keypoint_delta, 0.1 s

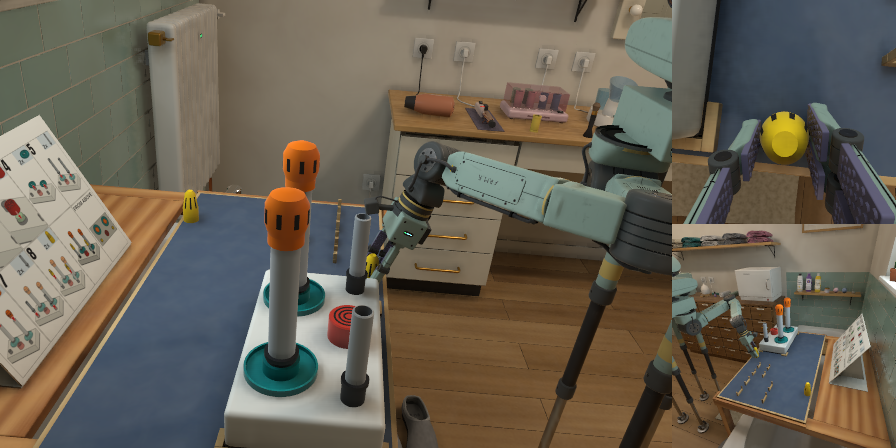R 112 561 894, -38 92 -2, -6 0 100, 33. Base. Camera 603, 3 46 89, 100 -8 0

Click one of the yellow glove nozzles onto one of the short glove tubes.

R500487500499500511501500489 B500500500
